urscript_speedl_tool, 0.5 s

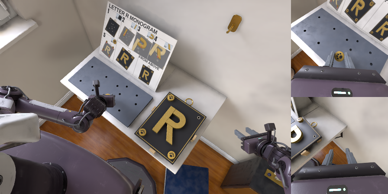R 394 803 223, -14 75 65, 98 0 20, 40. L -207 850 419, 3 78 63, 100 -1 -3, 32. Base. Camera 906, -2 90 44, 100 2 0

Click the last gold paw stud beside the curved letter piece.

speedl(in_tool([-0.007, -0.019, 0.007, 0.10, 0.14, 0.17]), a=5) # right
rq_move(195) # right
speedl(in_tool([-0.001, 0.056, -0.013, -0.14, 0.00, 0.19]), a=5) # left
rq_move(204) # left
set_base([0.000, 0.000, 0.000])
